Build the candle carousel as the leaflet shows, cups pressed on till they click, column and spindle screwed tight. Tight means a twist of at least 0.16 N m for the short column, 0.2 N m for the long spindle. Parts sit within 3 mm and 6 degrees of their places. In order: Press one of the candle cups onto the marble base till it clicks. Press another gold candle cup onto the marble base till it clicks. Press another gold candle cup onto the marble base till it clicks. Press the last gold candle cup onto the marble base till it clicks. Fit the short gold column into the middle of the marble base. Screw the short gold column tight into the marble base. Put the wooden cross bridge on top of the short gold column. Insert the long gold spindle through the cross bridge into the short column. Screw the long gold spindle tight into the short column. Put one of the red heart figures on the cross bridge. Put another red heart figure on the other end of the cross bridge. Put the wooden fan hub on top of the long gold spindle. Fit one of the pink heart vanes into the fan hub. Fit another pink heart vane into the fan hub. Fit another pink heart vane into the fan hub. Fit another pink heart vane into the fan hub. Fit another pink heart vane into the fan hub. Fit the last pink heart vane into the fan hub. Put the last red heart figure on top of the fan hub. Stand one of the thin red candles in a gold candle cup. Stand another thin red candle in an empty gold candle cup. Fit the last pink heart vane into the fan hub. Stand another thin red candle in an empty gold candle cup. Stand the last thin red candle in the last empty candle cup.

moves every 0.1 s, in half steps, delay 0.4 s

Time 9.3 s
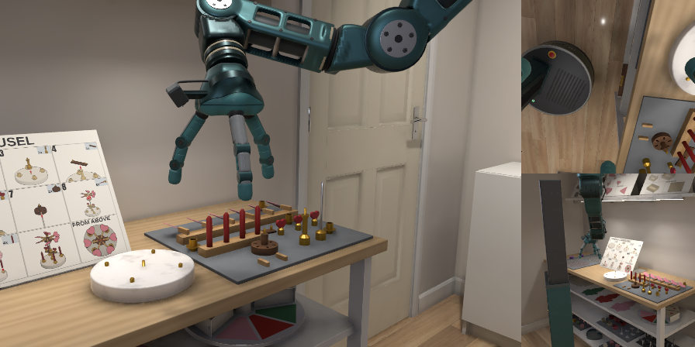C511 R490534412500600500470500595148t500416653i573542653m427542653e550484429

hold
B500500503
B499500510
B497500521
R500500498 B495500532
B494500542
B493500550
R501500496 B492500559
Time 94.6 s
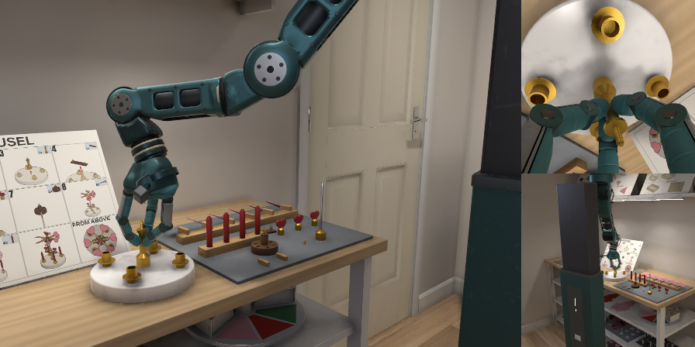C511 R447570453482598513419478555004t500492651i511506652m490506652e506494445

R496498501500612502500m536481466
R496498503500612500500m536481466
R496498503500610500500m536481466
R497498504500610502500m536481466
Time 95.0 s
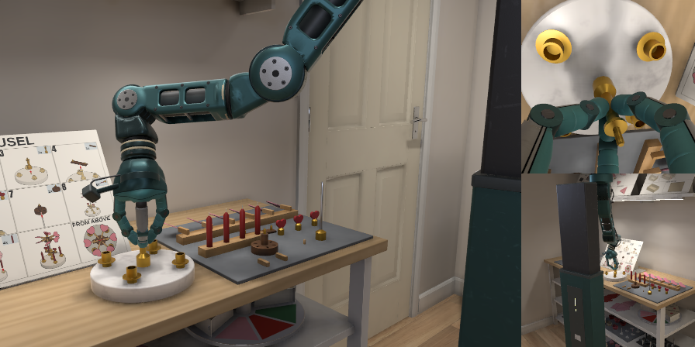C511 R446570452497597522483477596005t500492651i511506652m490506652e509496445

R499498504500610502500m536481466
R499498506500610500500i463480466m536482466
R499498504502598500500i463480466m536482466
R501498504502578500500i463480466m536482466
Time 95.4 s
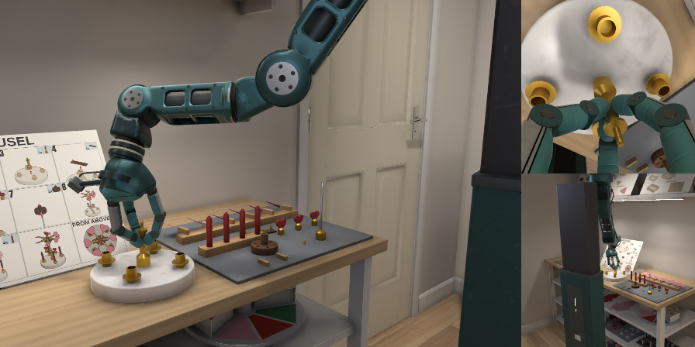C511 R446571452514597518558477578004t500492651i511506652m490506652e511498445

R502498502500550500500t500526482i463480467m536482466
R502498500500522500500t500521486i468483474m532485473
Rt500519488i470484477m529486476
Rt500518489i472485479m528487478
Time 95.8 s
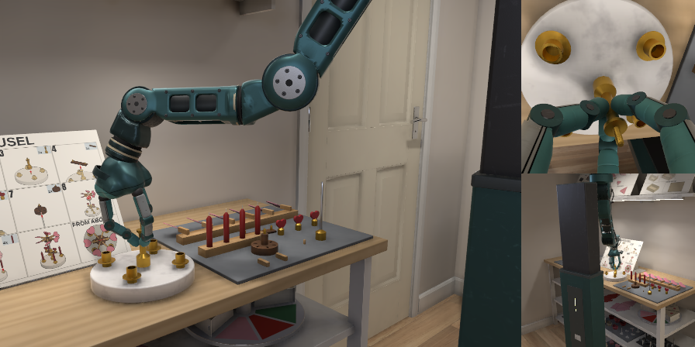C511 R445571453522598504596478518004t500492651i511506652m490506652e514500444

Ri471485479m528487478
Ri471485479m528487478
Rt500514492i478489485m522490485
Rt500505498i492496496m508496496
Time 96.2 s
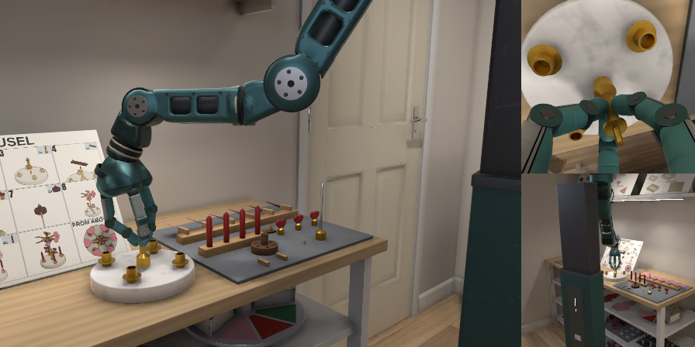C511 R445571453522598500598478503005t500491651i511506652m490506652e515500444

Rt500499500i501500500m499500500
hold
Rt500499499i501501499m499501499
Rt500498499i501501499m499501499
Rt500495500i503502500m496502500
Rt500493500i504502500
Rt500495501i502501501
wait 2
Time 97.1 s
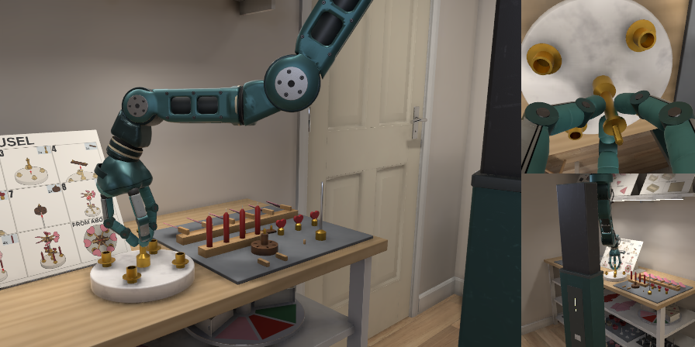C511 R445570453522598500598478503012t500488651i514508652m487507652e515500444

hold
R500500500500496500500
R500500500500478500500
R500500498500454500500
R503500496500424500500
R503500496500402500500
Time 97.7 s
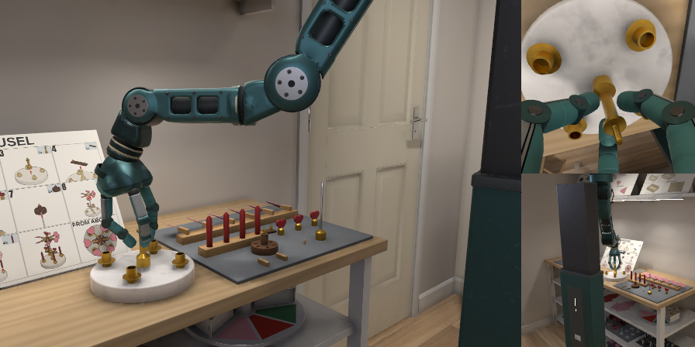C511 R445570453522598500598478504020t500482652i516509653m484509652e515500444

R502500498500392500500
R502500498500390500500
R504500499500390500500
R504500499500390500500
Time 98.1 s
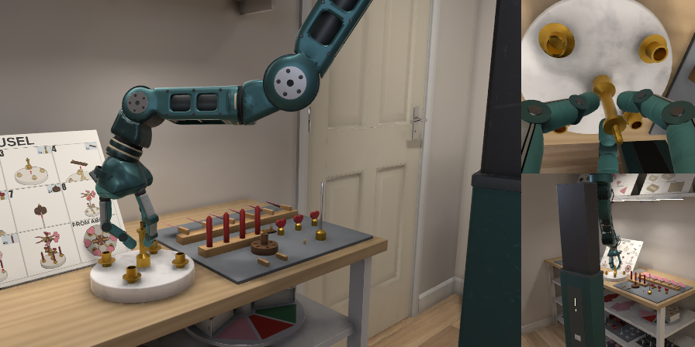C511 R446570452520598509588478542020t500482652i516509653m484509652e514500444

R504498501500390500500
R504500501500388500500
R504500503500388500500
R502500502500390500500
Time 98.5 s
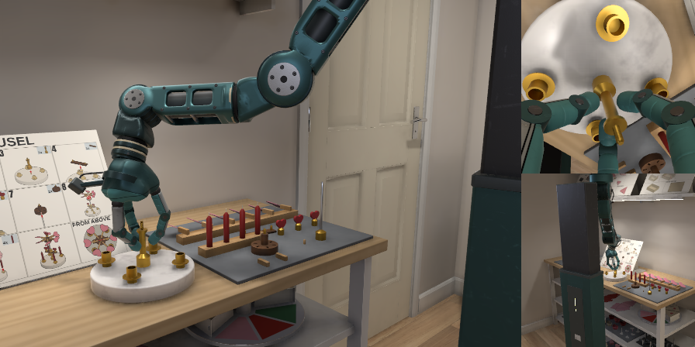C511 R446571452509597521540477589020t500482652i516509653m484509652e512498445

R502500502500390498500
R502500502500388498500
R501500504500390500500
R501500504500390500500
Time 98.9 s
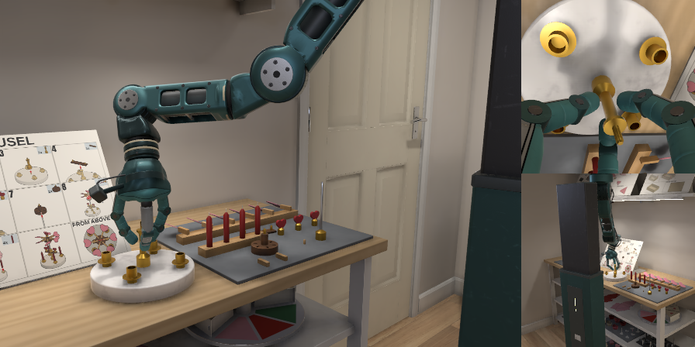C511 R447570453489597520454477586020t500482652i516509653m484509652e509496445

R502500502500390500500
R500500502500388500500
R498502502500388500500
R498500502502390500500
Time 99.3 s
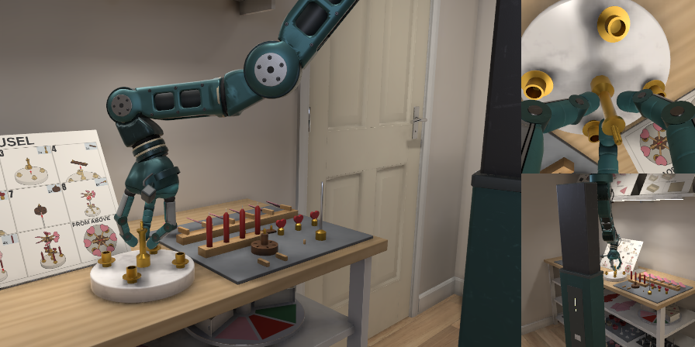C511 R447571453478597506407477527020t500482652i516509653m484509652e506495445

R498500502502390500500
R498500502502388500500
R496500501500388500500
R498500500500394500500
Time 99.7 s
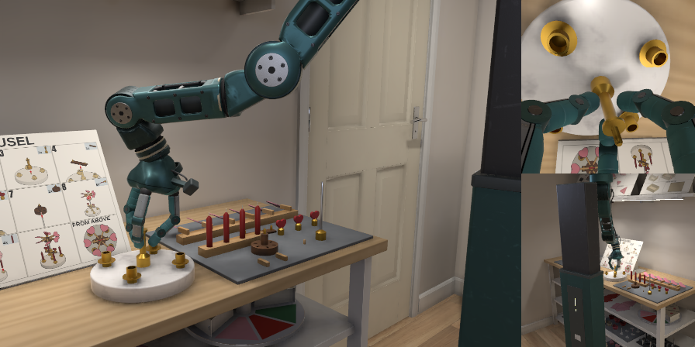C511 R446571453480597488416477451020t500482652i516509653m484509652e507495444

R498500500502412502500
R498500500502436502500
R500500500500466500500
R500500500500488500500
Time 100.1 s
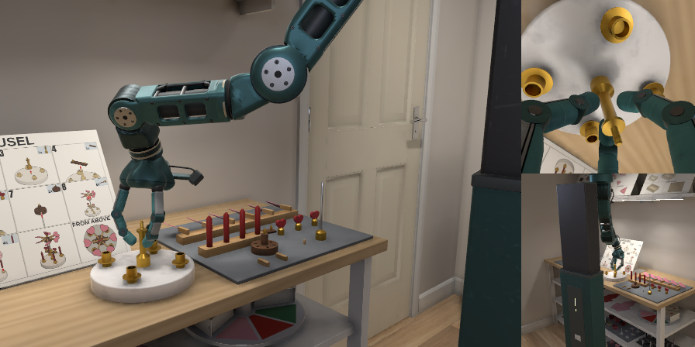C511 R446571453495597477477477405020t500482652i516509653m484509652e509496443

hold
hold
Rt500502500i497498499m502499500
Rt500505500i495497499m504498500
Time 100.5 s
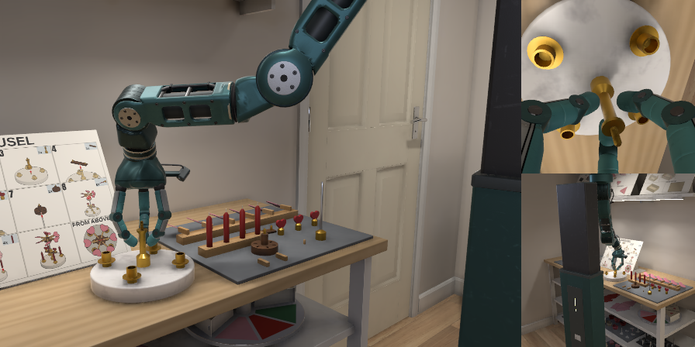C511 R446571453504597478515477404020t500482652i516509653m484509652e511498442

Ri495497500
Rt500505500i496498500m504498500
Rt500505500i496498500m504498500
Rt500499500i500500499m504498500
Rt500506497i491495495m508496496
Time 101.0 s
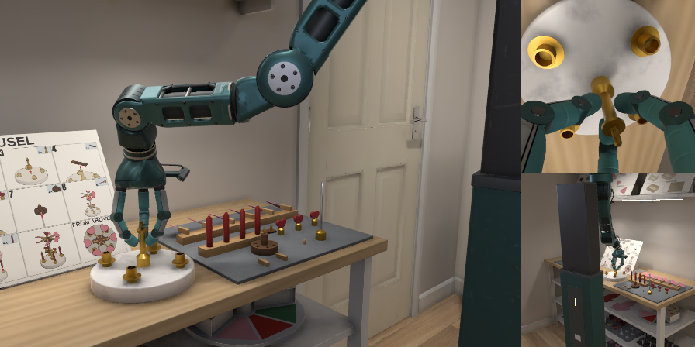C511 R446571453504597478516478404016t500484652i514508652m486508652e511498442

Rt500518489i477487483m522487484
Rt500523486i471483478m527484478
Ri473484479
R500498500500504500500
R502498500500522500500
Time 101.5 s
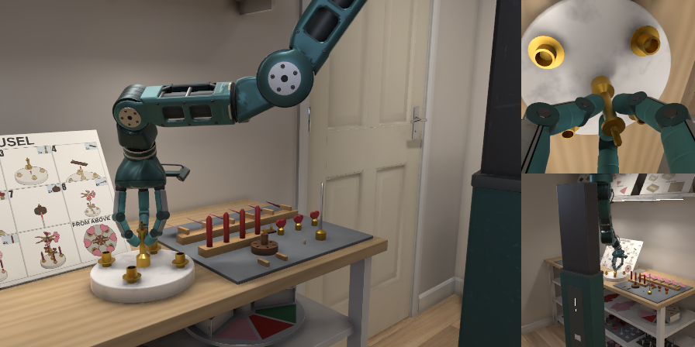C511 R446571453503597478515478404009t500487653i511507652m489506653e511498442

R502498500500546500500
R504498501498576500500
R504498499498598500500
R504498499500608500500
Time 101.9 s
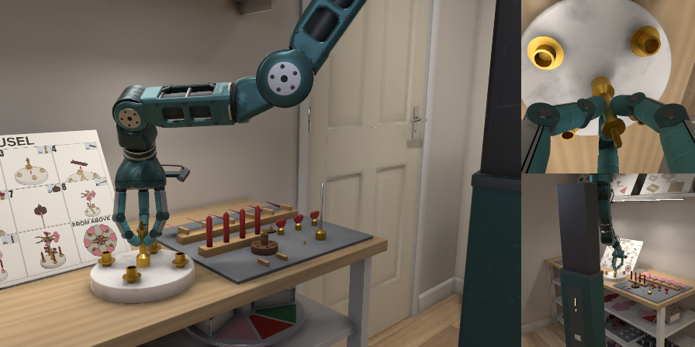C511 R446571453503597478514478404006t500489651i510506652m490506652e511498442

R504498497500610498500t500523485i470483476m529483475
R503498496498610498500t500526483i468481472m532482471
R503498496498610500500t500529480i465480468m535480467
R503498496500610500500
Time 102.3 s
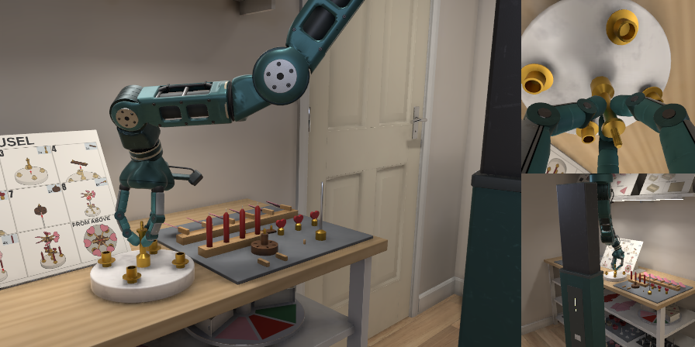C511 R446571453494597478475477406006t500489651i510506652m490506652e509497443

R501498496500612500500t500528480
R501498496498610500500
R500498498498610500500
R498498498498612500500
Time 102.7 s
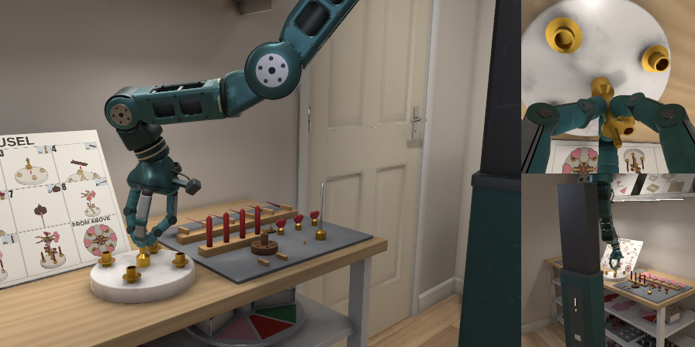C511 R447571453479597491411477461005t500490651i509505651m490506652e507495444

R498498498500612500500
R498498498500610500500
R498498498500610500500
R498498500500612502500
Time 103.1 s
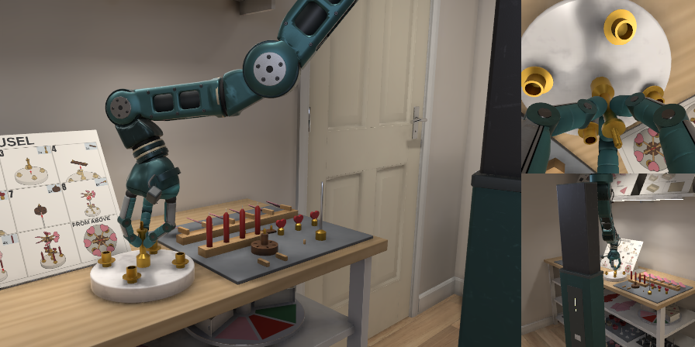C511 R447571453479597509410477537005t500490651i509505651m490506652e506494445

R498498500500612502500
R498498500500610502500
R498498502500610500500
R498498502500610500500
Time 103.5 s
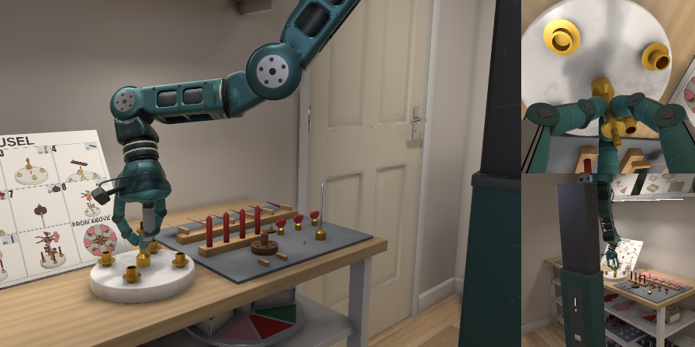C511 R446571453492597521464477591005t500490651i509505651m490506652e508495446

R498498502500612500500
R500498502502610500500
R500498502502606500500t500527481m535480466
R500498502502588500500
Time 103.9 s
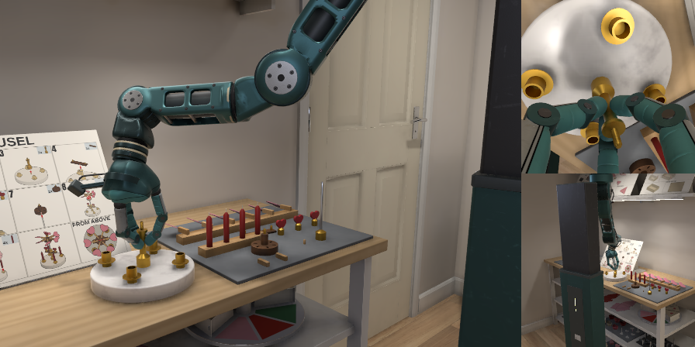C511 R446571453510597520541478588005t500490651i509505651m490506652e511498445

R500498502502566500500
R500498500502536500500
hold
hold
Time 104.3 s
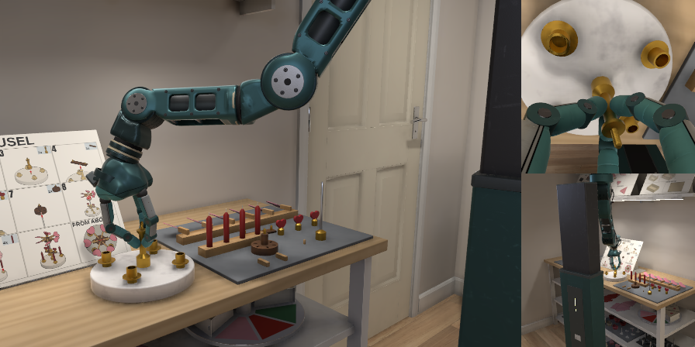C511 R446571453521597509588477541005t500490651i509505651m490506652e514499444

hold
Rt500515492i480489487m520489486
Rt500499500i499500500m501500500
Ri501500500m499500500
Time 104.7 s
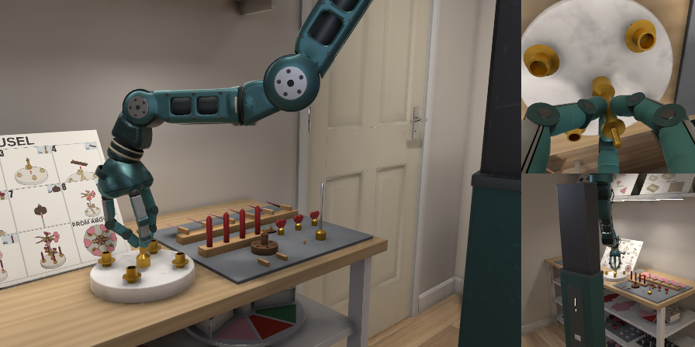C511 R446571453522597499597478503005t500490651i510506651m490506652e514500444

Rt500499500m499501500
Rt500499499i501500499m499501499
Rt500498499i501501499m498501499
R502500500502500500500t500497499i502501499
Rt500498500m498501500
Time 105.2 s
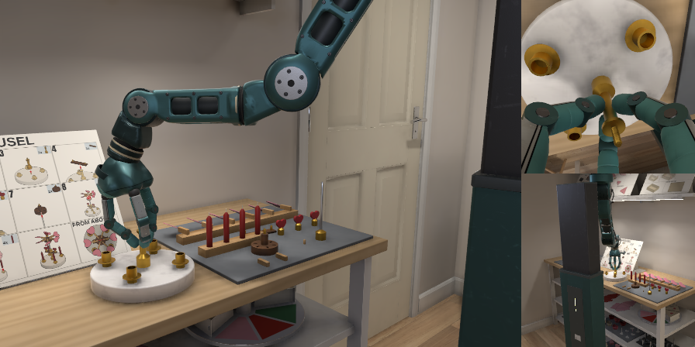C511 R446571453522598500597478503010t500487652i512507653m489507652e514500444

hold
Rt500499501i501501500m498501500
R500500500500488500500t500498502i501501501m498501501
R500500500500466500500t500498501
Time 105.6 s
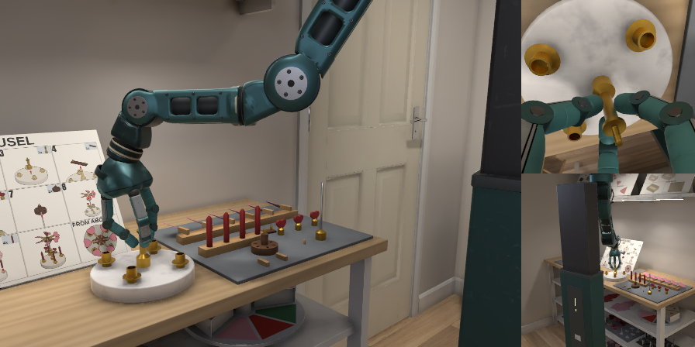C511 R446571453522598501597478503014t500485651i514508652m487508651e514500444

R500500498500438500500i501501501
R502500498500412500500t500499500
R502498498500396500500
R502498498500390500500
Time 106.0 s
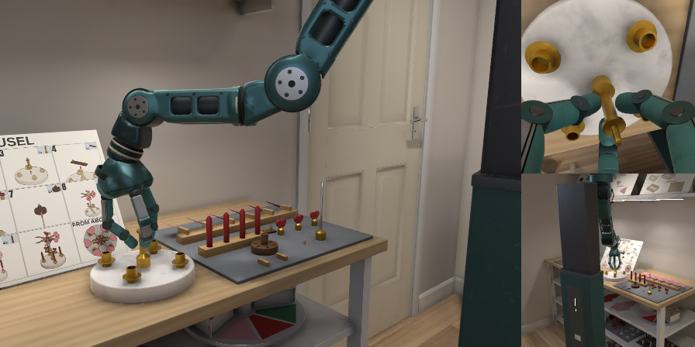C511 R446571453522598502597478509018t500483652i515509652m485509652e515500444

R502500498500388500500
R502500498500390500500
R502500498500390500500
R502500500500390500500
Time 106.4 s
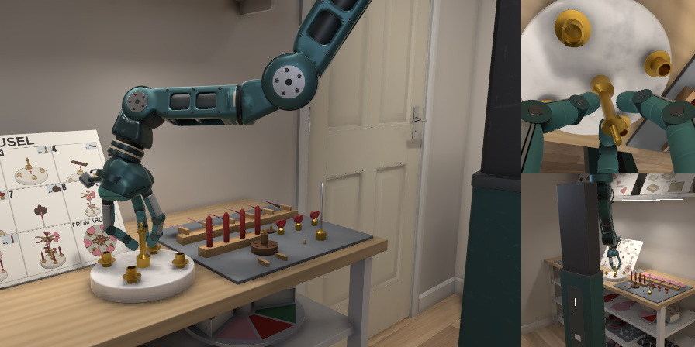C511 R446571453516597516572477566019t500482652i516509652m484509653e514499444

R504500501498390500500
R504498503500390498500
R502500502500390500500
R502500502500390500500
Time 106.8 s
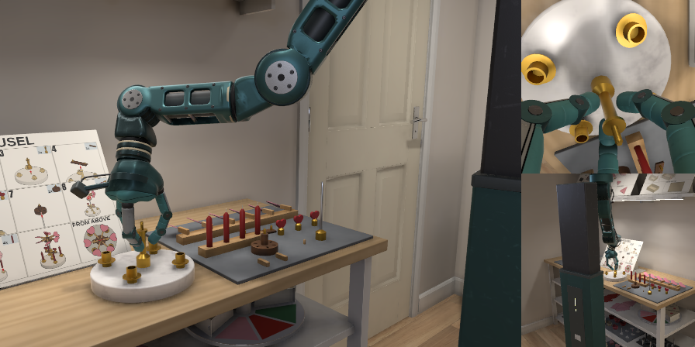C511 R446571452500597523502477597019t500482652i516509652m484509653e511498445

R502500502500390500500
R499498504502388500500
R501500504502390500500
R500500502500390498500
